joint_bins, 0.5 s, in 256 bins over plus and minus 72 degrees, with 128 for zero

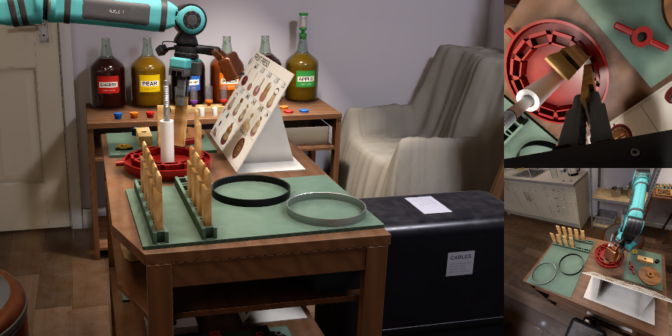R joints 8 12 85 -4 90 32, 742 -118 169, -13 -6 -99, 64 76 -13, 7. Camera 155 -1996 594, 37 88 -30, 92 -39 1

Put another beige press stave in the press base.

129 127 130 130 124 127 0
